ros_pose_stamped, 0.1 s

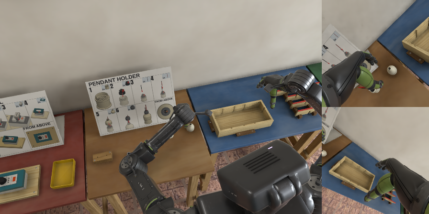R 473 -298 289, 0 0 -100, 100 0 0, 96, tips 15 -12 123, 21 106 124, 4 106 125, -13 107 122, -28 104 102. L 558 29 106, 1 -1 -100, -98 18 -1, 60, tips 15 -9 124, 24 -84 125, 6 -86 125, -10 -40 66, -21 -39 59. Base. Camera -99 252 1137, 59 -10 -80, -22 -97 -4
right_pose: {position: {x: 0.4732, y: -0.2982, z: 0.2891}, orientation: {x: -0.707, y: -0.707, z: 0.000, w: 0.001}}
right_gripper: {position: 0.0960}
right_thumb: {thumb_x: 0.0149, thumb_y: -0.0120, thumb_z: 0.1231}
right_index: {index_x: 0.0211, index_y: 0.1056, index_z: 0.1242}
right_middle: {middle_x: 0.0039, middle_y: 0.1063, middle_z: 0.1253}
right_ring: {ring_x: -0.0125, ring_y: 0.1067, ring_z: 0.1216}
right_little: {little_x: -0.0282, little_y: 0.1043, little_z: 0.1022}
left_pose: {position: {x: 0.5582, y: 0.0285, z: 0.1057}, orientation: {x: 0.641, y: -0.768, z: 0.006, w: 0.002}}
left_gripper: {position: 0.0603}
left_thumb: {thumb_x: 0.0148, thumb_y: -0.0094, thumb_z: 0.1243}
left_index: {index_x: 0.0239, index_y: -0.0840, index_z: 0.1254}
left_middle: {middle_x: 0.0061, middle_y: -0.0855, middle_z: 0.1252}
left_ring: {ring_x: -0.0095, ring_y: -0.0405, ring_z: 0.0655}
left_little: {little_x: -0.0214, little_y: -0.0391, little_z: 0.0593}
base: {forward: 0.0000, left: 0.0000, turn_left: 0.000}

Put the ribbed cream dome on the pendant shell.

right_pose: {position: {x: 0.4731, y: -0.2984, z: 0.2891}, orientation: {x: -0.707, y: -0.707, z: 0.000, w: 0.002}}
left_pose: {position: {x: 0.5604, y: -0.0021, z: 0.0795}, orientation: {x: 0.641, y: -0.768, z: 0.004, w: -0.001}}
left_gripper: {position: 0.0578}
left_thumb: {thumb_x: 0.0148, thumb_y: -0.0104, thumb_z: 0.1243}
left_index: {index_x: 0.0238, index_y: -0.0829, index_z: 0.1255}
left_middle: {middle_x: 0.0061, middle_y: -0.0847, middle_z: 0.1252}
left_ring: {ring_x: -0.0095, ring_y: -0.0405, ring_z: 0.0665}
left_little: {little_x: -0.0208, little_y: -0.0392, little_z: 0.0588}
base: {forward: -0.0002, left: 0.0000, turn_left: 0.000}
